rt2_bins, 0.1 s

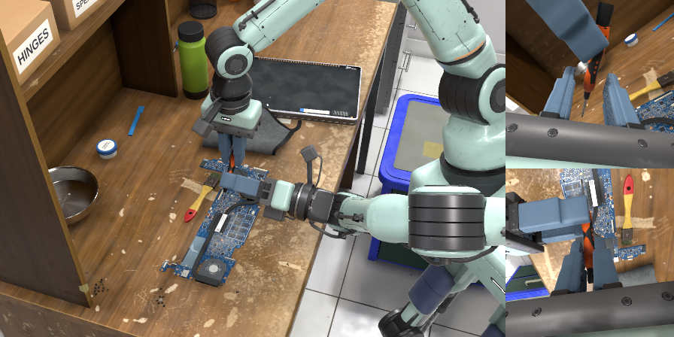R 391 -308 160, 0 0 -100, 69 -72 0, 14. L 408 -285 121, 68 -73 1, -48 -46 -75, 36. Camera 716 441 925, -31 -64 -70, -90 44 -1

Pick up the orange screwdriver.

0 128 128 128 128 128 128 255 128 127 128 128 128 128 157
